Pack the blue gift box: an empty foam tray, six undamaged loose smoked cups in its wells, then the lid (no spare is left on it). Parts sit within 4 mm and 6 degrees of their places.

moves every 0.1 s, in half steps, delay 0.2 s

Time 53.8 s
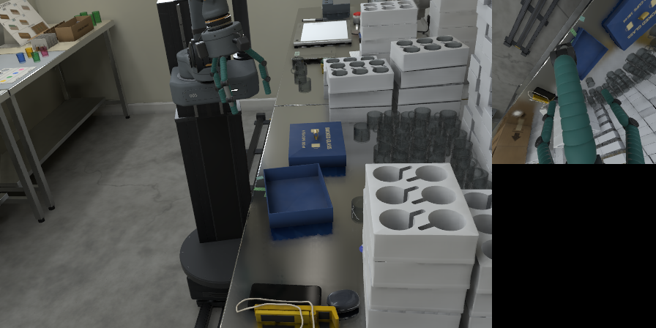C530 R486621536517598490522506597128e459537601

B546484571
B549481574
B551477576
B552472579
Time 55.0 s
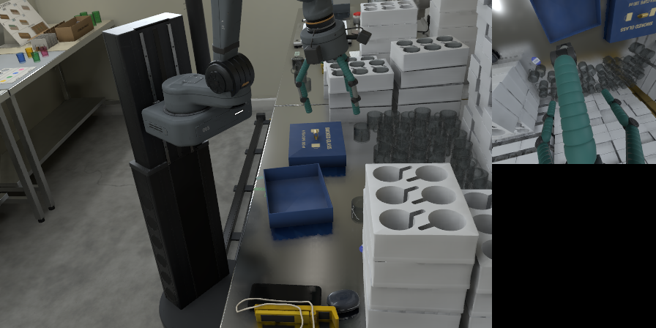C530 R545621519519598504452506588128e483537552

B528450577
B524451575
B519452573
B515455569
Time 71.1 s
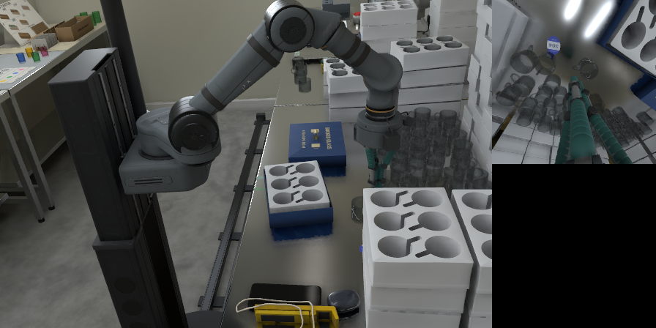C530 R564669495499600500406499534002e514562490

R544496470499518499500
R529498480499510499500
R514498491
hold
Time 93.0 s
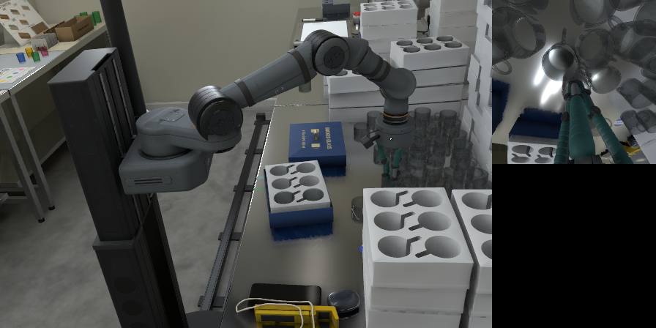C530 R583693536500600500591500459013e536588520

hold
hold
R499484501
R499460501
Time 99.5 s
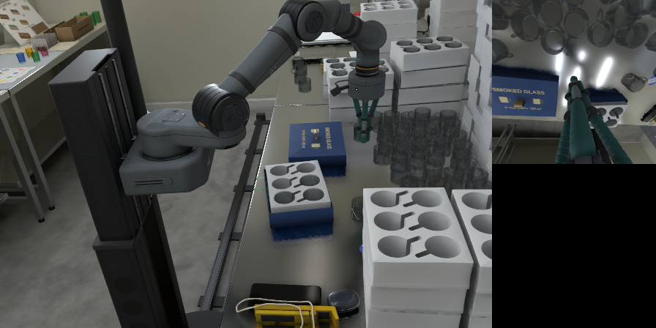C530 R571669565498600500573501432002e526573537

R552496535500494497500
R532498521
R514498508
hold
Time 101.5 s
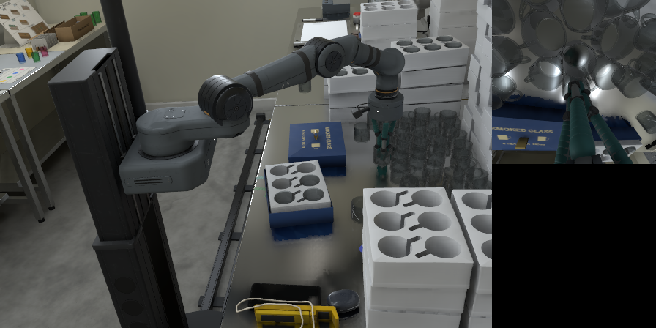C530 R587693576500600500578500438009e538600549

hold
hold
R499488501
R499466501
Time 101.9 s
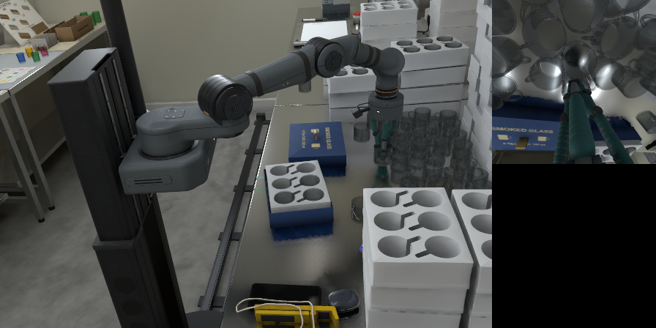C530 R587692576500600501578500438018e538600549

R500434500
R497416497
R488420495
R474438490499504501500
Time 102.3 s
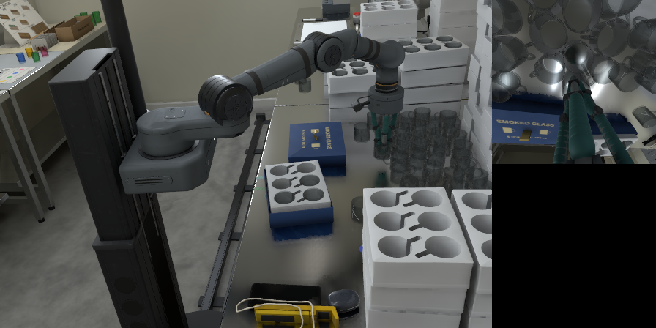C530 R587685577500600500578500438019e537595549

R450464481499510501500
R427486471500514500500
R414496464500516500500
R408498464499520501500e440450456
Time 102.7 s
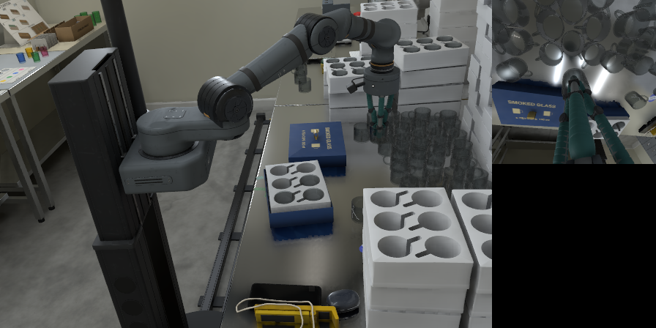C530 R579672574500600500575500434019e529578542

R405500464500522503500e443462456
R405502464500520503500e442460460
R405500464500518503500e445458468
R407502466497518503500e444468470
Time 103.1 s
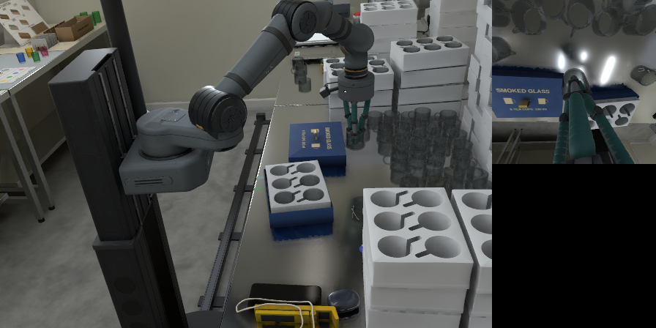C530 R561671567501600500566499425019e519570534

R409504466489514503500e448476485
R411506467482510505500e459482506
R422506472476508505500e470488524
R435506479476506505500
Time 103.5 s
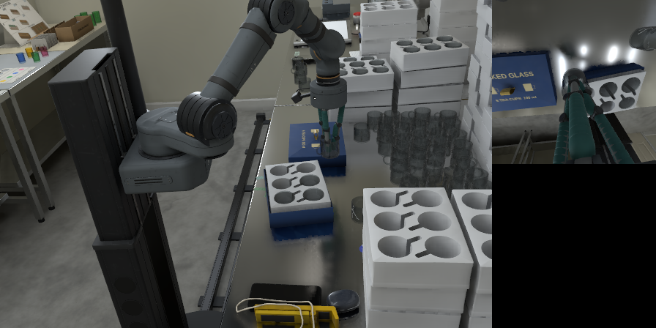C530 R541672559501600497556497417019e506562528

R454506485482502505500
R471502490489502503500
R486500495493500502500
R496500499
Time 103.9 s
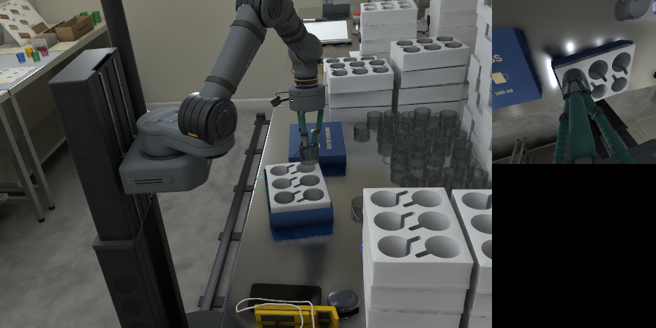C530 R526673554498598482552486416019e500561533

R499500501499500501500
hold
R500500500
hold
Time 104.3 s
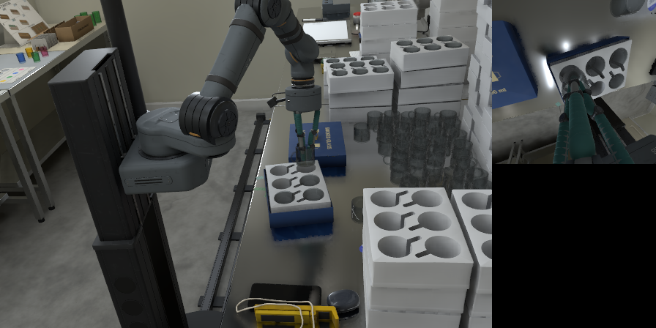C530 R524673553497598479552484416019e500561534

hold
R501514501501498501500
R503526503501494501500
R503522506
R502510507
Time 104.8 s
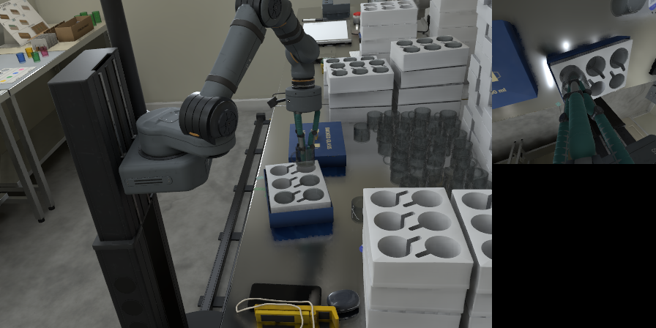C530 R524674553497598480552484416019e501562535

R500506506
R500508500503500500500
R500508497513500498500
R498506496521500495500
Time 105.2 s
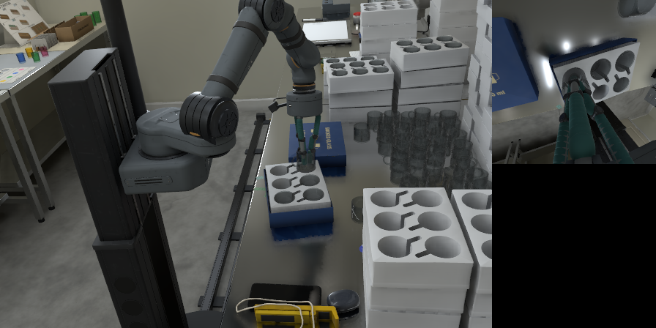C530 R525678554497598480554485417019e502564536

R500506494524500495500
R500510494521500498500
R500522497514500499500
R500534497508500500500
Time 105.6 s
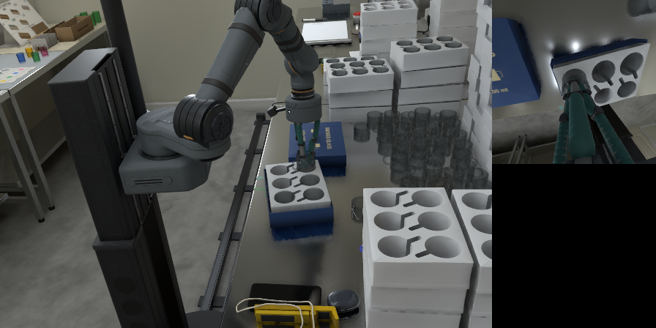C530 R525680553500600492554494416019e499562529

R499540499
R500536500501500501490
R500522500500500500490
R501508499500500500490
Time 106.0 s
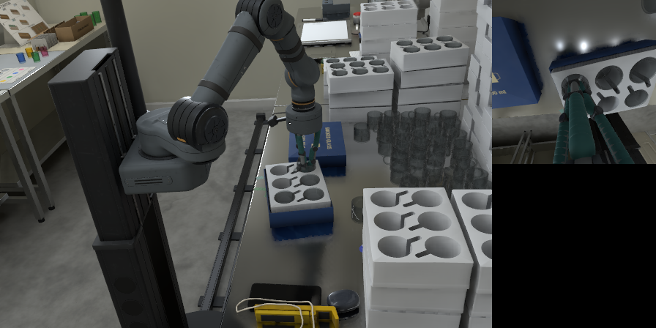C530 R525686553500600500554500416019e501565527

R500502500500500500492
R500500500500500500488
hold
hold
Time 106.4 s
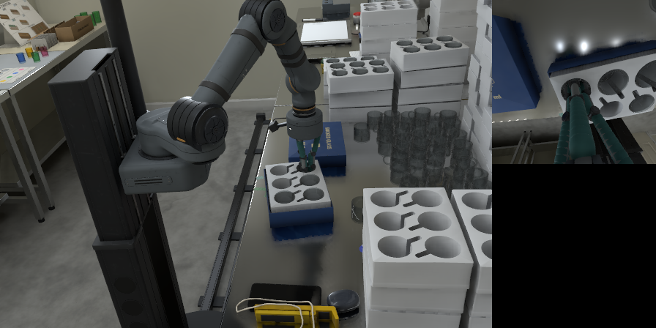C530 R525689553500600500554500416004e502567528

hold
hold
R500482500500504500500
R500460500500508500500
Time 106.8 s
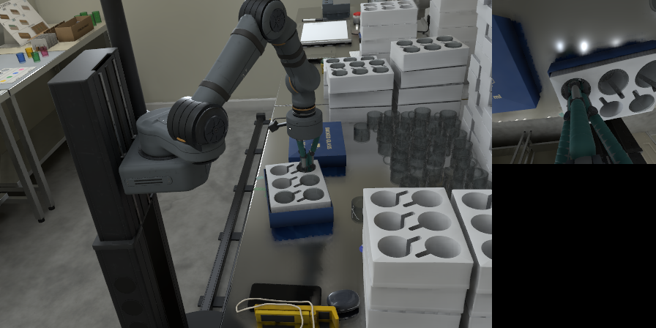C530 R525689553500600500554500416002e502567528

R501436499500512500500
R506426497500514500500
R524442489499512501500
R547468481499512501500
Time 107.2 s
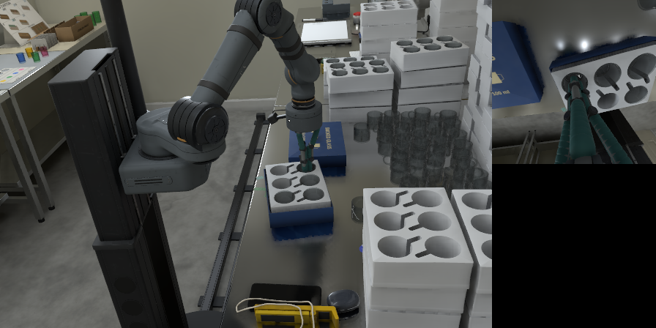C530 R525681553500600501549500413002e499561525

R574486473499514501500
R590492464500516500500
R596494461500518497500e546526477
R596494458500520497500
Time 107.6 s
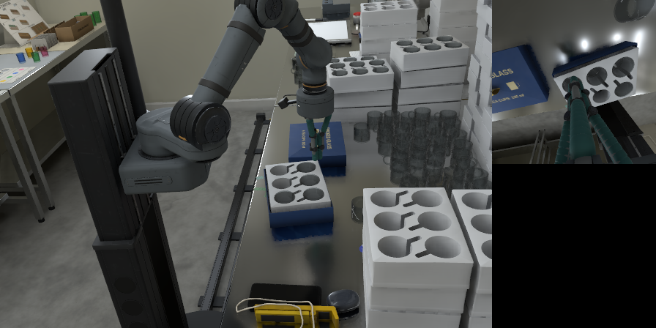C530 R535672549499600500540500408002e502558521

R596494458500520497500
R599496460499520499500
R597496462499520499500
R596494461500522497500
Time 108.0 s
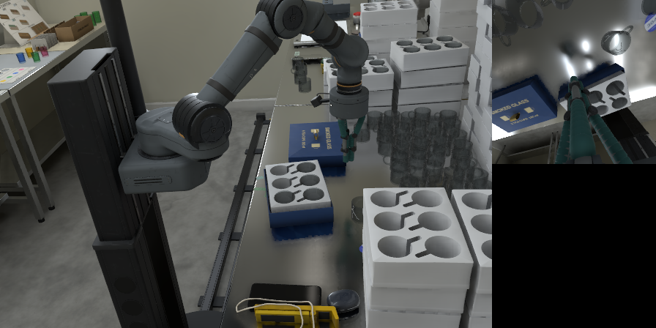C530 R556670539500600500526500404002e514564516

R595494459500520497500
R595494459500518497500
R590496464500516497500
R581496468499514499500
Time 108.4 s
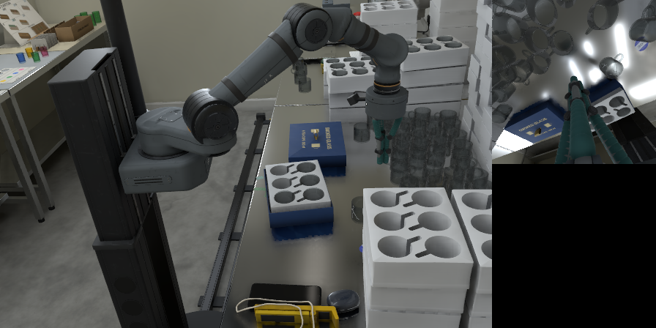C530 R577669531499600500511500401002e527571513

R559496478499508499500
R535498486500504497500
R515498492
R506498497
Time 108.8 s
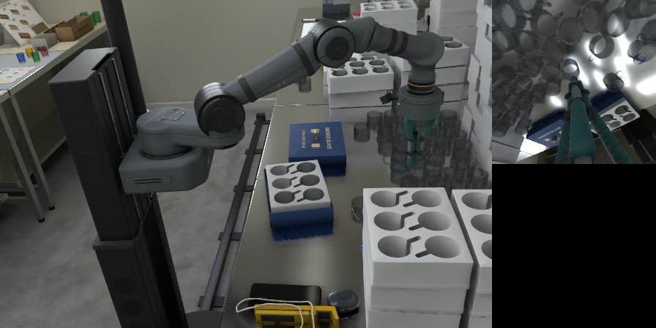C530 R594668524499600500501500400002e538581513

hold
hold
hold
hold
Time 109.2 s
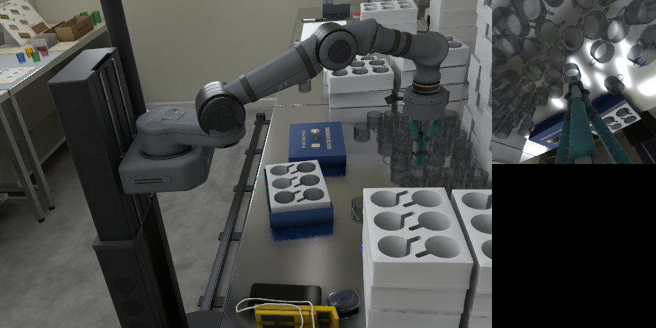C530 R596668523500600500500500400002e539582513

R495516506
R489536512
R486562515
R486580515
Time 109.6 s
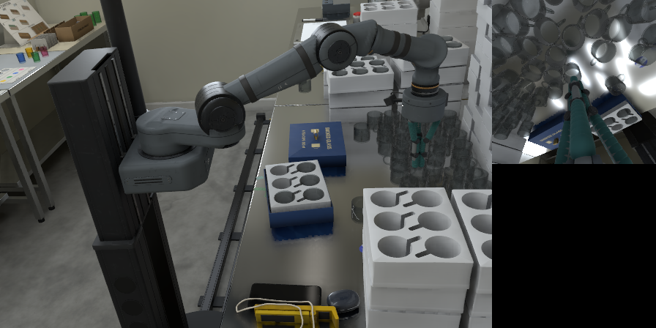C530 R595671524500600500500500400002e539583513

R491580510500502500500
R497570506e509548502
R501550501
R500530497501500499524
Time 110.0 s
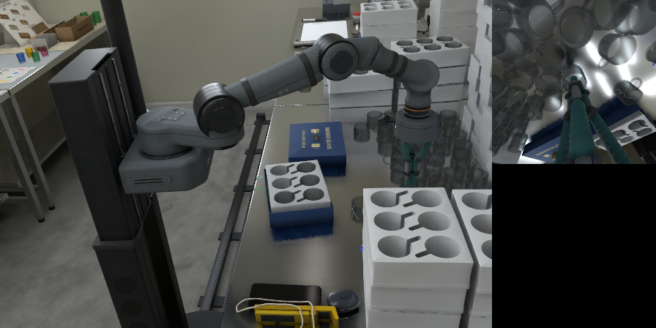C530 R593687526499600500499500400002e540589515

R499512499
R499506501
hold
hold
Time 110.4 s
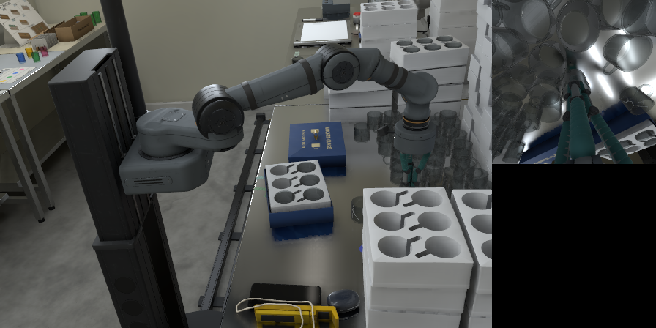C530 R593693526500600500499500400009e541595514

hold
hold
hold
hold
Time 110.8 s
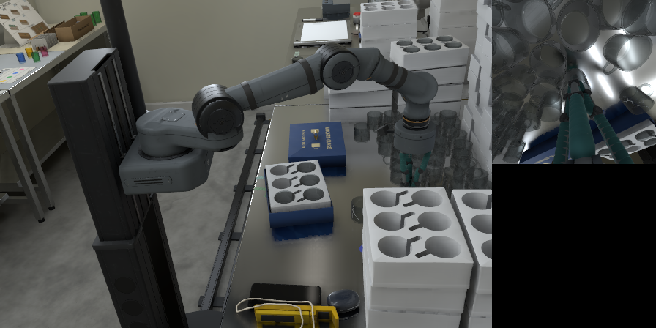C530 R593693526500600501499501400018e541595514

R500486500
R500462500
R501430501
R497410500
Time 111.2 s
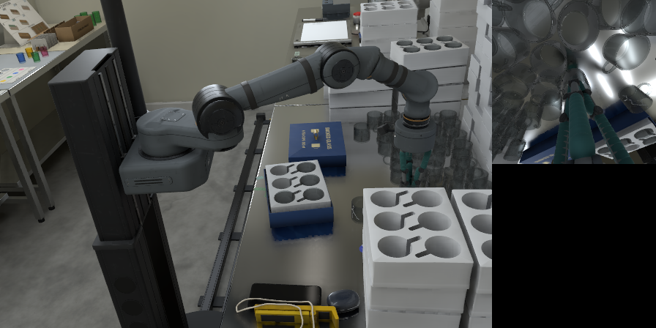C530 R593691526500600501499501400018e540594514

R486422501499502501500
R468444503499508501500
R441470505499520501500
R420488505500530500500
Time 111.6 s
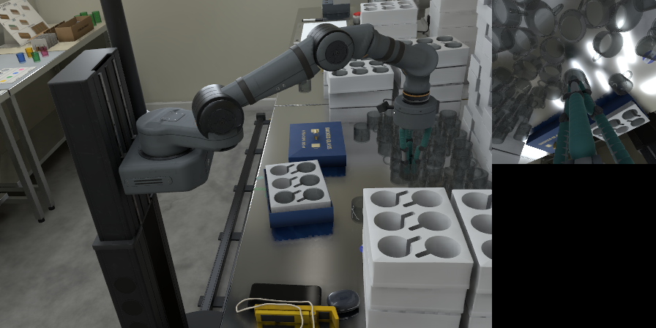C530 R591674527500600500498500400018e537583514

R413498507500534500500
R417500505499536501500e447468489
R422500508500536503500
R427500506500536503500
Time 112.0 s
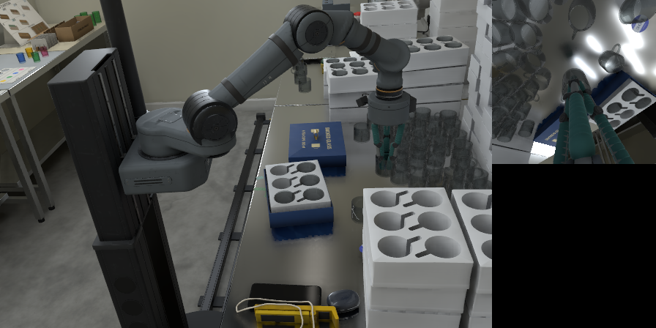C530 R574671528501600500475500403018e526571511

R427500506500536503500
R427500506501536501500
R427500506501536501500
R427500506499536501500
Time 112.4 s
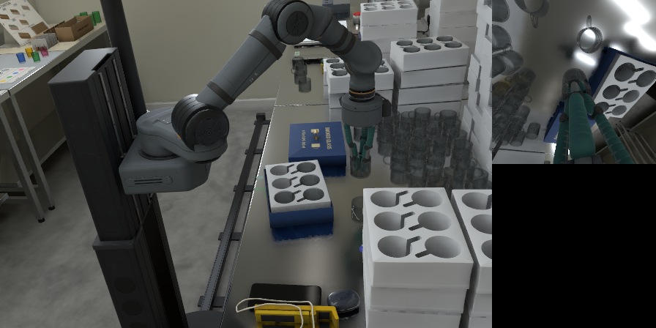C530 R557672529501600500450500413018e514565510

R424500506499536501500
R420500508500536503500
R411500508500536503500
R404500507499534501500
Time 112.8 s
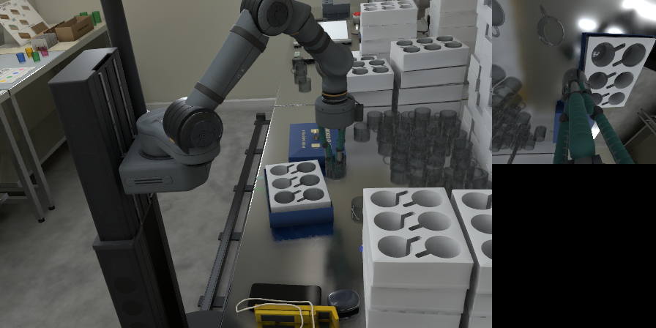C530 R541672531501600500428501430018e504559509

R406502508493528505500e449488511
R411504508486522512500
R421506509481518515500
R435508508479514516500
